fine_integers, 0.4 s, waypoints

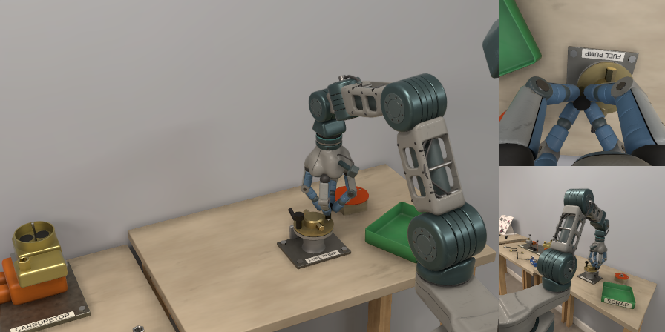R 590 -180 115, 0 0 -100, 88 47 0, 16, tips 0 -17 156, 17 0 156, 0 18 157, -18 0 156. Base. Camera -461 1125 1142, 62 -62 -48, -72 -69 -4
59002,-17955,11462,-16183,-26874,-35,1602,0,-1725,15581,1734,0,15619,0,1776,15678,-1782,0,15638,0,0,0

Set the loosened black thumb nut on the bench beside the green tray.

59105,-17990,11814,-2991,-31291,32,138,0,1092,13664,-2340,0,12217,0,-2638,12107,2419,0,12198,0,0,2
